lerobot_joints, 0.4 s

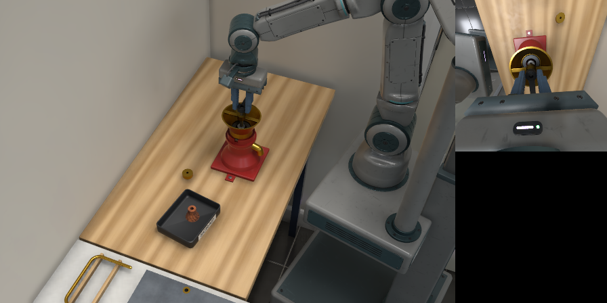R joints -12 2 18 114 -1 64 -73, 395 187 205, 0 0 -100, 97 22 0, 24. Torso joints 418. Camera -199 1104 1194, 39 -56 -73, -82 -57 0
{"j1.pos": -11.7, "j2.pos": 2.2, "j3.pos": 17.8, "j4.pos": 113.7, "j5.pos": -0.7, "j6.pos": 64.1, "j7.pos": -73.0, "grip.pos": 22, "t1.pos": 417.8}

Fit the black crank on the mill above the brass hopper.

{"j1.pos": -11.9, "j2.pos": 2.7, "j3.pos": 17.9, "j4.pos": 114.6, "j5.pos": -1.0, "j6.pos": 62.6, "j7.pos": -72.7, "grip.pos": 0, "t1.pos": 417.9}
